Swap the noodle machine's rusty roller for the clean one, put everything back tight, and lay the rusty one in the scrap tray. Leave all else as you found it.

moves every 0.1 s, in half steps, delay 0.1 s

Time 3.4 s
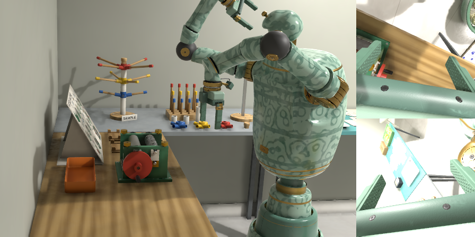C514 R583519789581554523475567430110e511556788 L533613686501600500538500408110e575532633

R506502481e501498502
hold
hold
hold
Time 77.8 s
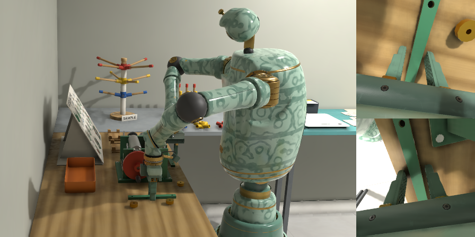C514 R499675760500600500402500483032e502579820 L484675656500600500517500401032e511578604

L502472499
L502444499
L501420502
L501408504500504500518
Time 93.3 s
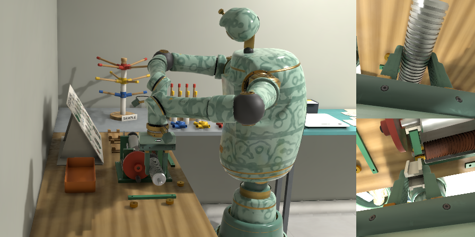C514 R485634696500600500483500598024e486566768 L487636613500600500401500483042e549571577

R534560435
R536574434
R534582438
R531586445
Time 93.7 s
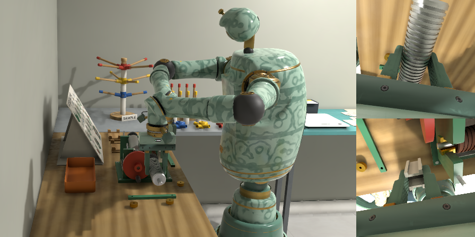C514 R492647683500600501483499598024e488574754 L487636613500600501401500483042e549571577

R529588451
R521578465
R513564478
R506544491
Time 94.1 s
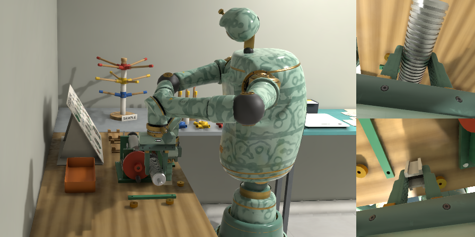C514 R497665673500600501483499598024e493587743 L487636613500600501401500483042e549571577

R502526499
R501514502
R501510502500500500518
hold
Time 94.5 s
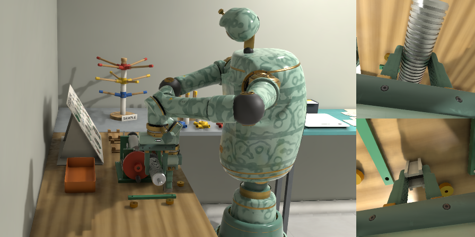C514 R497671673500600500483500598030e495591741 L487636613500600501401500483042e549571577

hold
hold
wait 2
R501474502
R501446502498500501508
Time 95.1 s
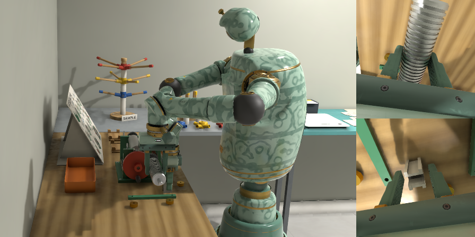C514 R497671673500600501483499598042e495592741 L487636613500600501401500483042e549571577

R498420511498492501500
R495406524500480500500
R486404542502464499500
R481412559502448499500
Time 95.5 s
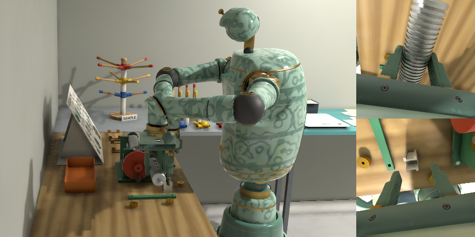C514 R496653676499600500473500596050e491581745 L487636613500600501401500483042e549571577

R475424573502434499500
R472436583500424500500
R469450590500418500500
R468464595502414499500
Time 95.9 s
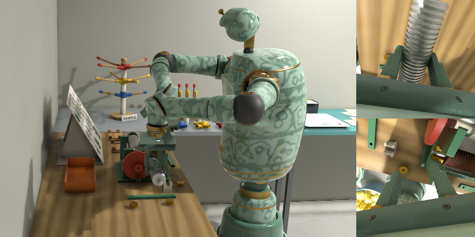C514 R490638691499600499430500572050e487567759 L487636613500600501401500483042e549571577

R467480597503412500500
R467498597503414500500
R471520589502422499500
R474538576502432499500
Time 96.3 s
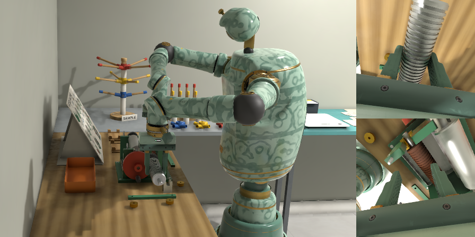C514 R483636711500600500401500517050e487559778 L487636613500600501401500483042e549571577

R482560556500450500500
R487576537501468502500
R494576519501482502500
R498564507
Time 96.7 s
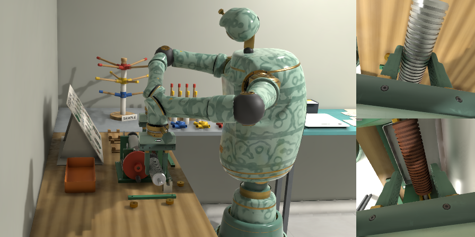C514 R479649722500600500401500484050e488564787 L487636613500600501401500483042e549571577

R501548502
R503534500
R503518500
R501506502500500500478
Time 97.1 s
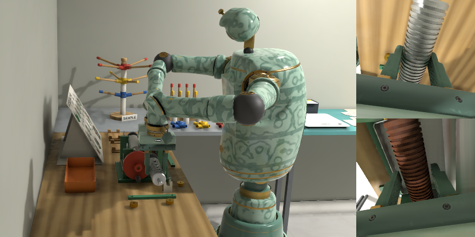C514 R479659722500600500402500483050e487571786 L487636613500600501401500483042e549571577

hold
hold
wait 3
R503482500
R503464500
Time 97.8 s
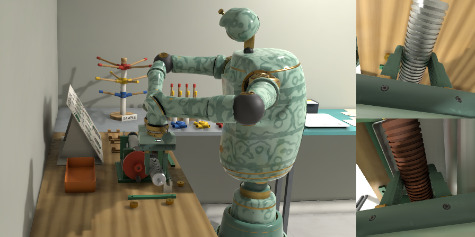C514 R479659722500600500402500482041e487571786 L487636613500600501401500483042e549571577

R502440499
R500420500
R500410500500502500500
R500412503500506500500
